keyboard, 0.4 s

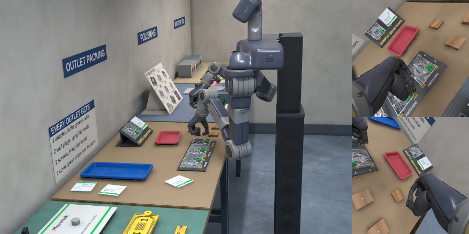R 89 630 2310, 0 100 0, -95 0 -31, 0, tips 17 39 106, 19 51 107, 6 43 69, -10 41 61, -21 40 55. L 95 694 2025, 24 97 0, 80 -20 -57, 3, tips 18 -34 106, 18 -61 108, 6 -44 72, -10 -40 66, -21 -38 58. Base. Camera 756, -1 28 96, 100 4 0

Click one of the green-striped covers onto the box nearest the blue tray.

L> a54 r15 s77 q1 j9 x1 little 0 -1 1
